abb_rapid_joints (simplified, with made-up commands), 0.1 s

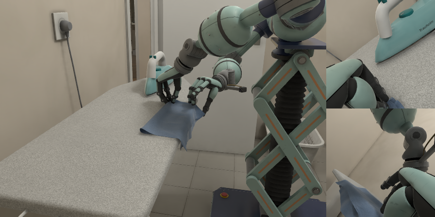R joints 45 -13 -93 81 -38 -34 84, 373 392 896, 38 67 -64, 31 56 77, 75, tips 15 -12 123, 21 104 125, 4 54 126, -13 54 122. L joints -46 104 20 117 66 -26 38, 476 362 894, -2 -9 -100, -97 26 -1, 0, tips 15 -36 124, 21 -49 125, 4 -50 125, -13 -47 122. Torso joints 405. Camera 264 1332 1214, 22 -91 -34, -97 -24 0
T_ROB_R: MoveAbsJ [45.4,-13.3,-93.0,80.5,-38.2,-34.3,84.0], v10, fine, tool0;
T_ROB_R: g_MoveTo 75.4;
T_ROB_R: Set_thumb [15.0,-11.8,122.9];
T_ROB_R: Set_index [20.8,103.7,124.9];
T_ROB_R: Set_middle [3.8,53.5,125.7];
T_ROB_R: Set_ring [-12.7,54.2,121.9];
T_ROB_L: MoveAbsJ [-45.6,103.7,20.2,117.4,66.5,-26.2,37.9], v10, fine, tool0;
T_ROB_L: g_MoveTo 0.0;
T_ROB_L: Set_thumb [14.6,-36.3,124.3];
T_ROB_L: Set_index [21.3,-49.2,125.2];
T_ROB_L: Set_middle [4.2,-49.6,124.8];
T_ROB_L: Set_ring [-12.5,-47.1,121.7];
Set_torso [405.2];

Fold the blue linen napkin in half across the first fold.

T_ROB_R: MoveAbsJ [45.0,-13.1,-93.0,80.5,-38.7,-34.1,84.1], v30, fine, tool0;
T_ROB_R: g_MoveTo 72.7;
T_ROB_R: Set_thumb [14.9,-11.0,123.5];
T_ROB_R: Set_index [20.7,103.4,125.2];
T_ROB_R: Set_middle [3.8,47.6,125.7];
T_ROB_R: Set_ring [-12.7,48.3,121.9];
T_ROB_L: MoveAbsJ [-46.6,103.7,20.0,117.1,66.0,-25.6,38.2], v50, fine, tool0;
T_ROB_L: Set_thumb [15.7,-42.8,122.8];
T_ROB_L: Set_index [20.3,-46.2,124.2];
T_ROB_L: Set_middle [4.2,-50.1,124.3];
